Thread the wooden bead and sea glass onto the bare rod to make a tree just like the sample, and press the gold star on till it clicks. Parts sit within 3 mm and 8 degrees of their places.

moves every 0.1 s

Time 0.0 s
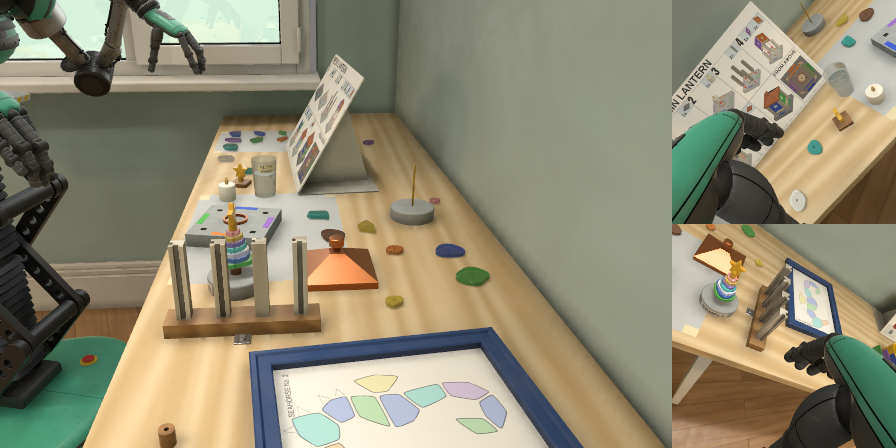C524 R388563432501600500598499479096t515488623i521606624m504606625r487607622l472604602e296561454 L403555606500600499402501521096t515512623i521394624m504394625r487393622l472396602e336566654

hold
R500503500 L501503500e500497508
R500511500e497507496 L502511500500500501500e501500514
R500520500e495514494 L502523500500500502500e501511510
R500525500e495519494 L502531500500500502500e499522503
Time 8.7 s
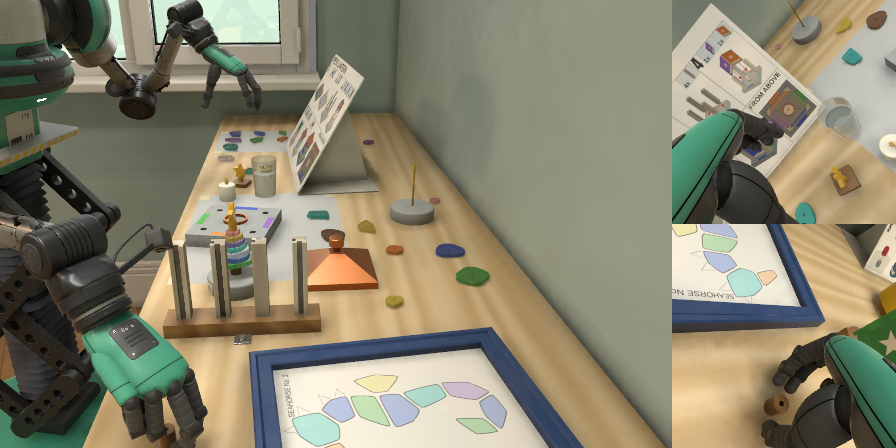C524 R450616369500600500581500441034t515522624i524571625m507572625r490540566l478539560e360566429 L438573584496600501402496520096t515512623i521394624m504394625r487393622l472396602e370578635

R500505500
R500506500
R500505500
R500500500
Ri500501500
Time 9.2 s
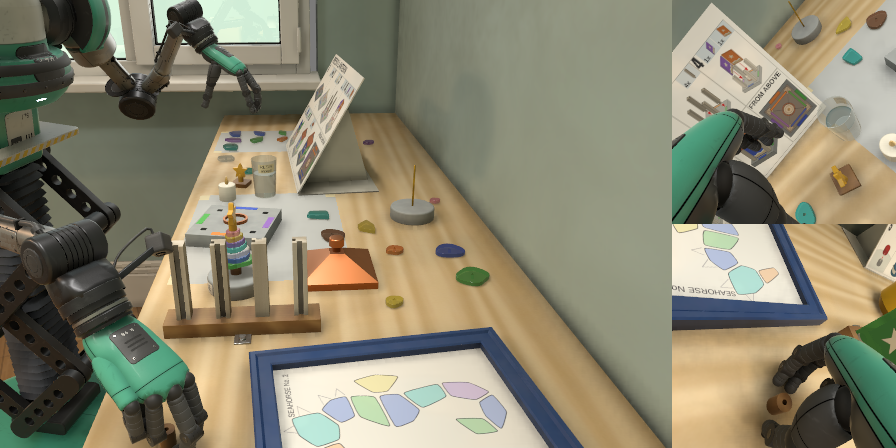C524 R450617369500600500581500441034t515522624i524571625m507571625r490540566l478539560e360566430 L438573584496600500402496520096t515512623i521394624m504394625r487393622l472396602e370578635

hold
hold
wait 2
R499497500i500501500
R499494500t500503500i500499500m500498500
Rt500505500i500496500m500495500
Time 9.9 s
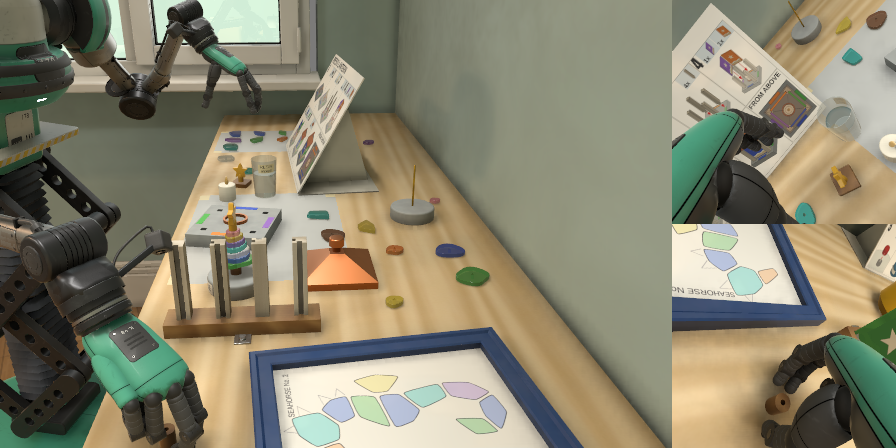C524 R450616369500600500581500441033t515523624i524571625m507571625r490540566l478539560e359566429 L438573584496600501402496520096t515512623i521394624m504394625r487393622l472396602e370578635

Rt500505500
R499499500499500501500t500504500i500496500m500495500
Rt500504500i500496500m500495500
R500500500500500500500t500504500i500496500m500495500
Rt500504500i500496500m500495500
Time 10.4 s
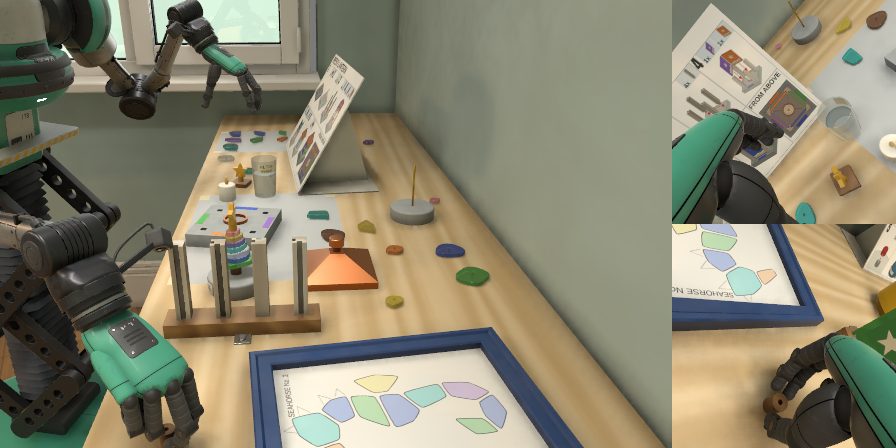C524 R449615369499600500581500441018t515530624i524564625m507563625r490540566l478539560e359566429 L438573584496600501402496520096t515512623i521394624m504394625r487393622l472396602e370578635

Rt500504500i500496500m500495500
Rt500504500i500496500m500495500
Rt500504500i500495500m500495500
Rt500501500i500499500m500499500
Rt500506498i500499499m499498498r500500499l500500499
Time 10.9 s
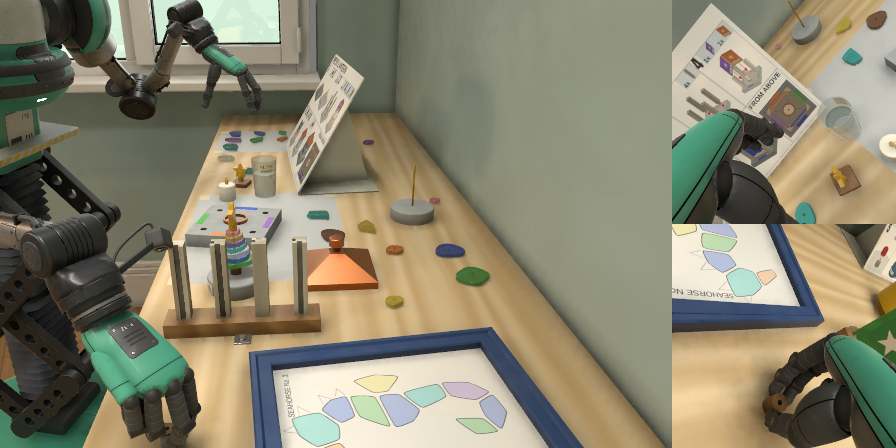C524 R449615369500600500581500441011t515532625i524560626m507558626r490540566l478539560e359566429 L438573584496600501402496520096t515512623i521394624m504394625r487393622l472396602e370578635

Rt501510497i499497499m499496498r500500497l501500497
Ri499497499
Ri499496499m500495498r500500497l501501497
Rt500508498r500500497l501500497
Rr500500497l500500498
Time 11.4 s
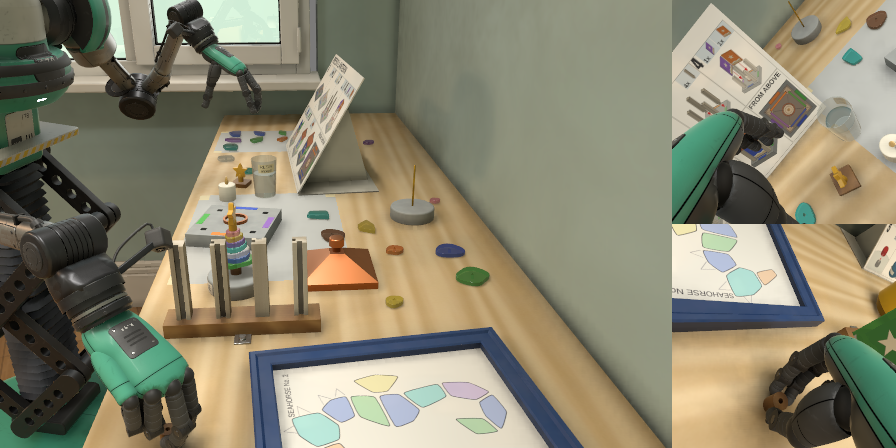C524 R449615369500600500581500441009t516535624i524560625m506558625r490540562l479540556e359566429 L438573584496600501402496520096t515512623i521394624m504394625r487393622l472396602e370578635

Rr500500497l500500498
hold
R500499500r500501497l500501498
R500495500
R500490500
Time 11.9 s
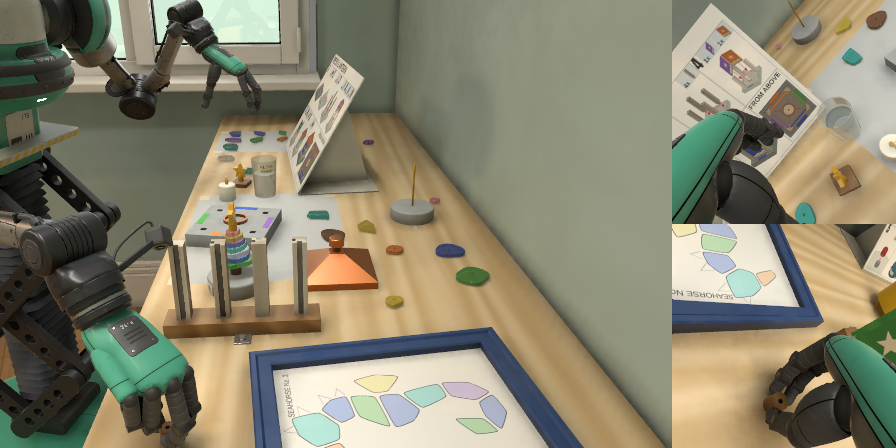C524 R449614369500600500581500441009t516534624i524560625m506558625r491541558l479540553e359566429 L438573584496600501402496520096t515512623i521394624m504394625r487393622l472396602e370578635

R500481500t499508497r499501499l500501498
R500472501500499500500
R501461502500495500500
R501452503500490500500t500508498r500501499l500501500
R502446505501486500500
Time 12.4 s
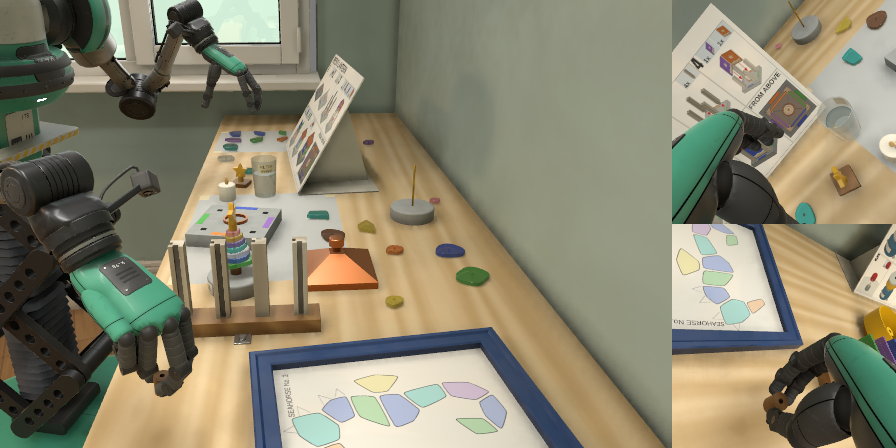C524 R450595370500600499586500449009t515534624i524560625m506558625r490542556l478542551e358563426 L438573584496600501402496520096t515512623i521394624m504394625r487393622l472396602e370578635

R502445506501484500500
R503445507501482500500
R503445508500482500500
R504448511500482500500
R506452516501481500500
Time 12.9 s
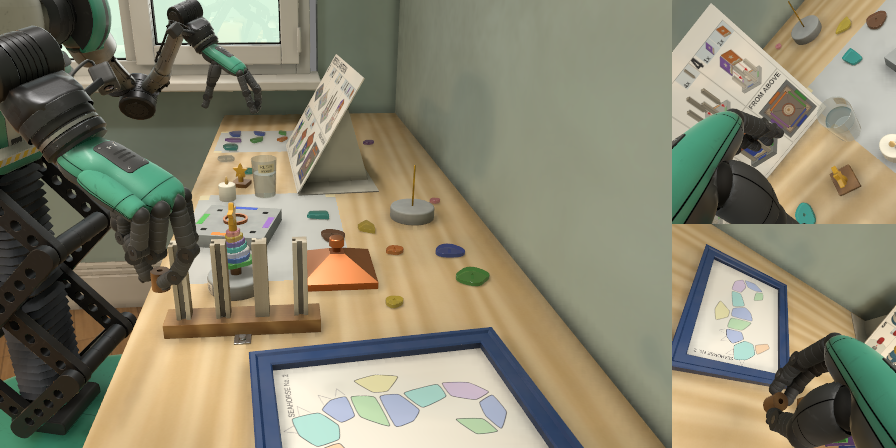C524 R452567375500600499598500480009t515534624i524560625m506558625r490542556l478542551e363551422 L438573584496600501402496520096t515512623i521394624m504394625r487393622l472396602e370578635

R509463526501481500500
R512477534501481500500
R514496539501482500500
R514510538501484500500
R510518530500487501500
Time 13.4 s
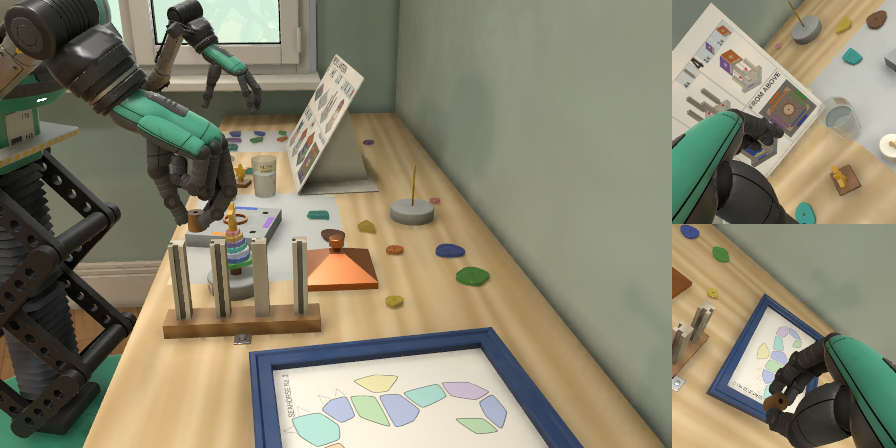C524 R458562392500600500599500512009t515534624i524560625m506558625r490542556l478542551e369549424 L438573584496600501402496520096t515512623i521394624m504394625r487393622l472396602e370578635

R506516519500491500500
R503510509501495500500
R501503503
hold
hold
B500500501
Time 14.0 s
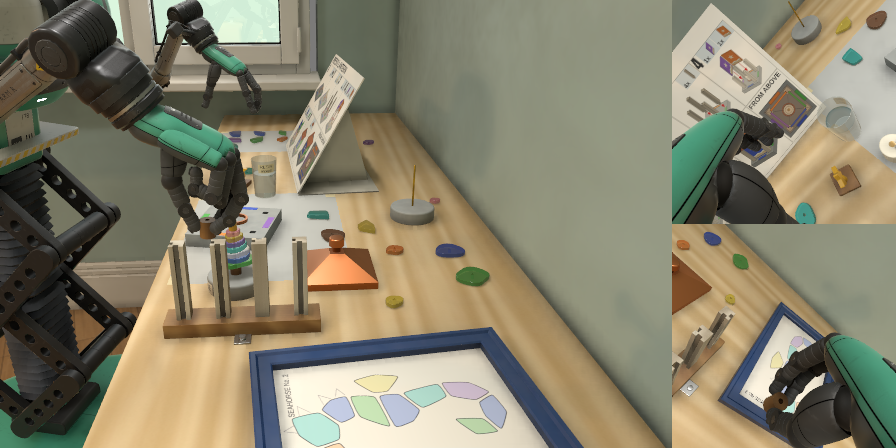C524 R459566396500600500598500518009t515534624i524560625m506558625r490542556l478542551e370551426 L438573584496600501402496520096t515512623i521394624m504394625r487393622l472396602e370578635

B503501508
B509504520
B516507534
B522510548
B527513560
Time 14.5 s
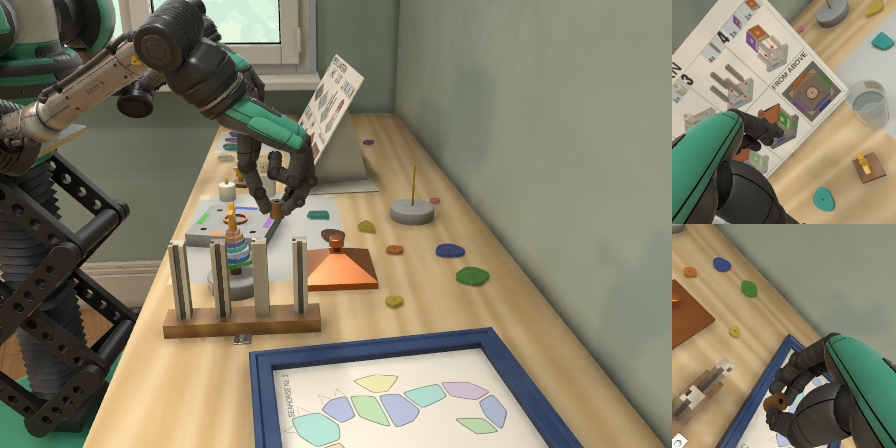C524 R483566413500600501596500529009t515534624i524560625m506558625r490542556l478542551e386551431 L440573598496600500400496508096t515512623i521394624m504394625r487393622l472396602e367578640

B530515568
B532516573
B533517575
B533517574
B531515570
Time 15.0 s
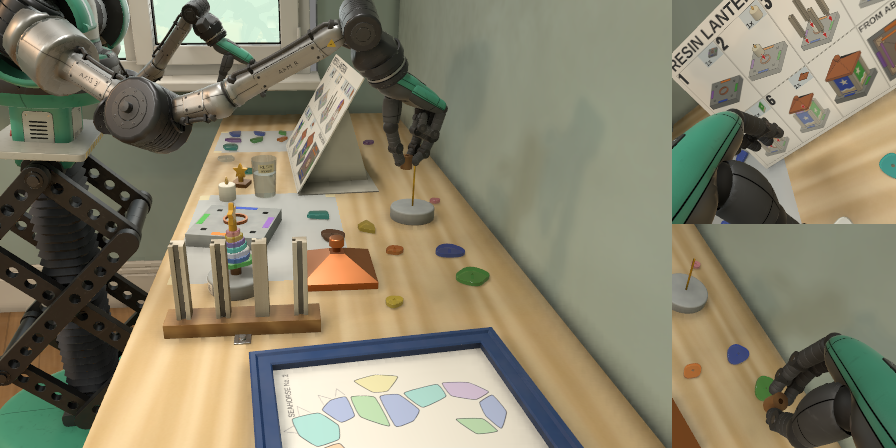C524 R528566464499600500585500553009t515534624i524560625m506558625r490542556l478542551e430551455 L438573630496600499402496482096t515512623i521394624m504394625r487393622l472396602e357578652

B528513562
B523511551
R498498498500500499500 B517508539
B511505525
B505502511
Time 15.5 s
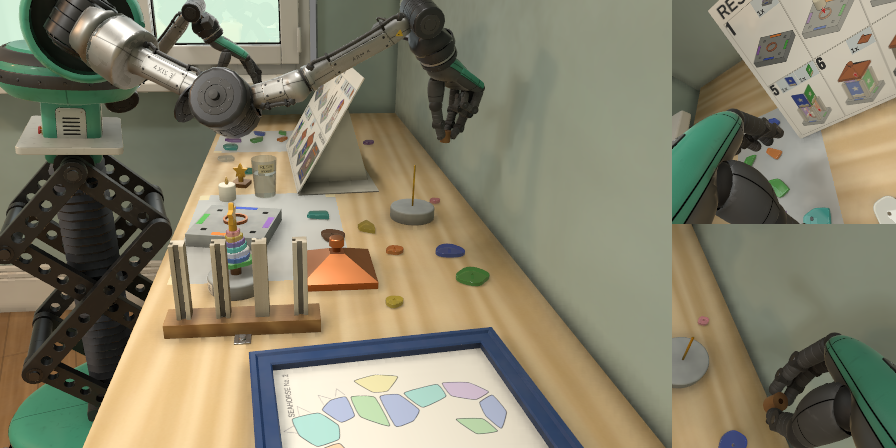C524 R547566496500600500576500565009t515534624i524560625m506558625r490542556l478542551e454551476 L433574648496600498405496468096t515512623i521394624m504394625r487393622l472396602e349578657

hold
hold
hold
R500500501
Rt499508497i499495498r500501499
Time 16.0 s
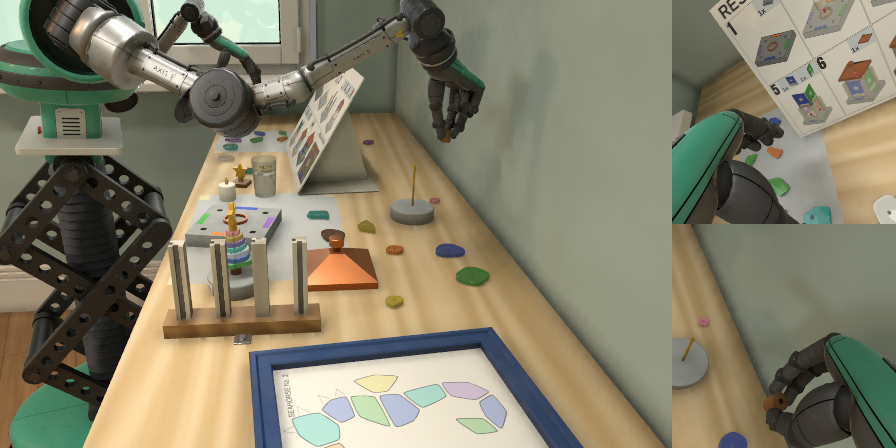C524 R547566496500600500576500565009t515534624i524560625m506558625r490542556l478542551e454551477 L433573648496600498405496468096t515512623i521394624m504394625r487393622l472396602e349578657

hold
hold
hold
hold
R500500502
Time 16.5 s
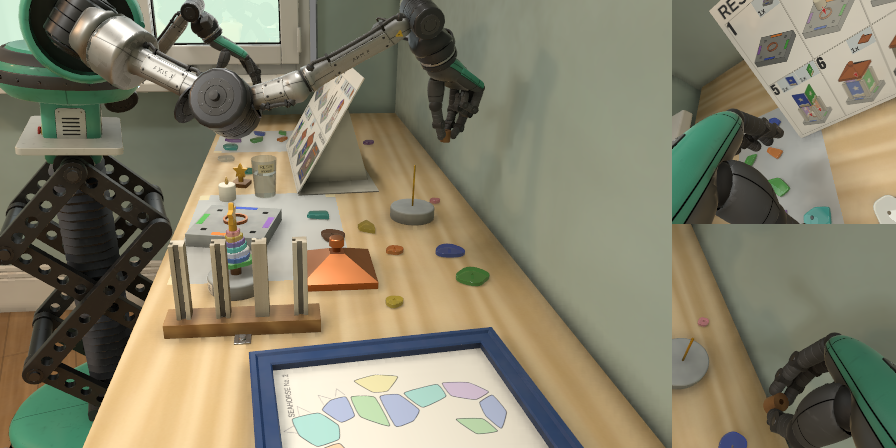C524 R547566496500600500576500565009t514534624i523559625m506558625r490543556l478542551e454551476 L433573648496600498405496468096t515512623i521394624m504394625r487393622l472396602e349578657

R498503508500497500500
R497507516500493500500
R495511525500489500500
R494514531500486500500
R493516535500485500500
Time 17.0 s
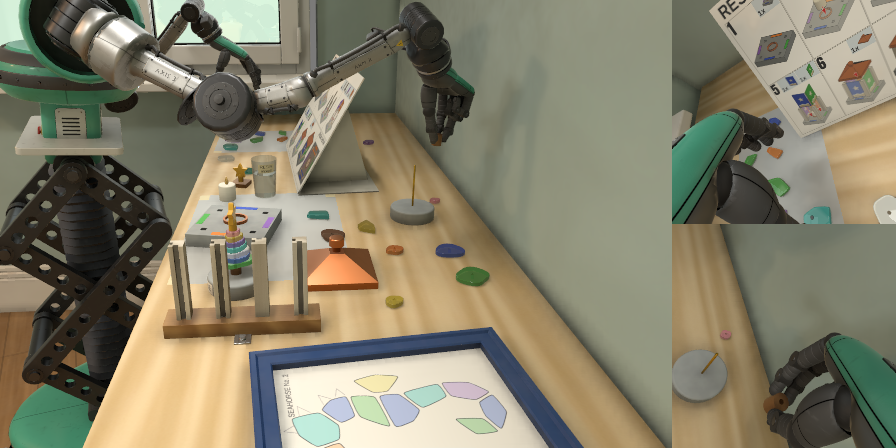C524 R545571507500600500564500577009t514534624i523559625m506558625r490543556l478542551e455553480 L433573648496600498405496468096t515512623i521394624m504394625r487393622l472396602e349578657

R493516536500485500500t501508498i499497499
R494514533500485500500
R495512529501487500500
R496510522501490500500
R497507515500493500500
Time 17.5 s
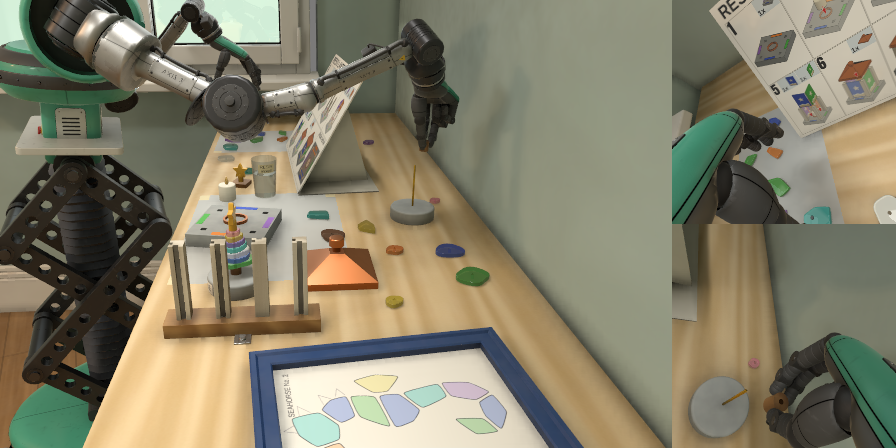C524 R542578522500600500545500590009t515534624i523560625m506557625r490543556l478542551e456555487 L433573648496600498405496468096t515512623i521394624m504394625r487393622l472396602e349578657

R498503508
R499500503
hold
hold
R496507506
R493514511
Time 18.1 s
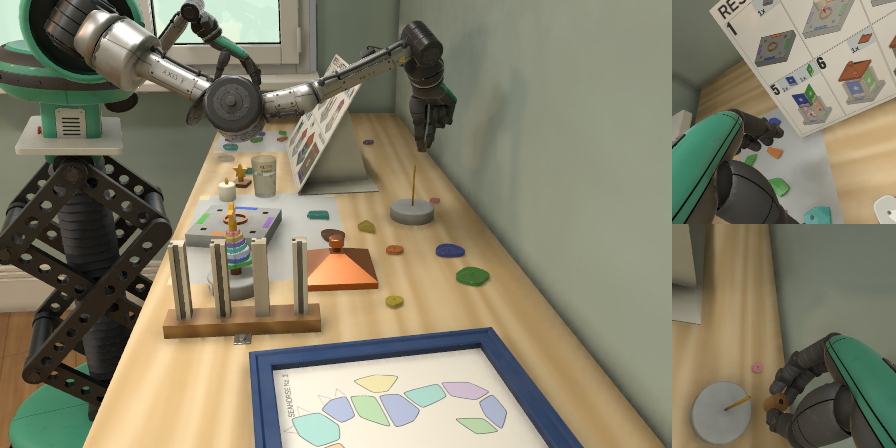C524 R541579524500600500543500590009t515534624i523560625m506557625r490543556l478542551e456556488 L433573648496600498405496468096t515512623i521394624m504394625r487393622l472396602e349578657

R493517511
R496514506501500501500
R498509503
hold
hold
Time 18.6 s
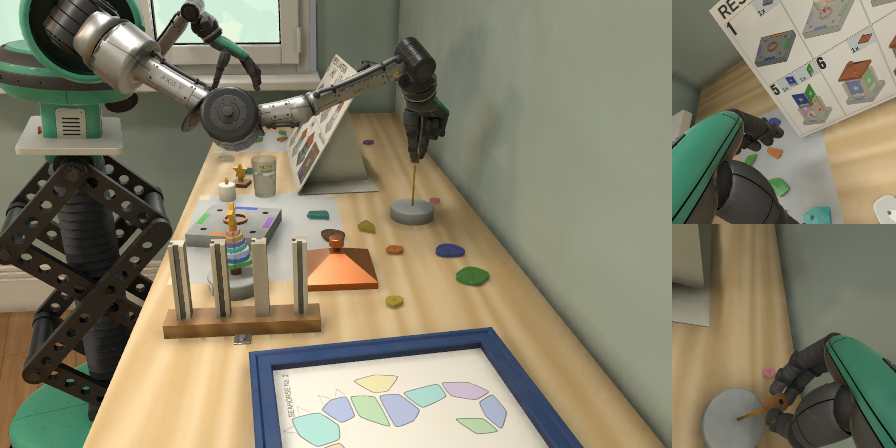C524 R539585528499600501543500590009t515534624i523560625m506557625r490543556l478542551e454560489 L433573648496600498405496468096t515512623i521394624m504394625r487393622l472396602e349578657

hold
R500500499500500499500
R499501499499500499500
R499502499
R499504500
R500505500
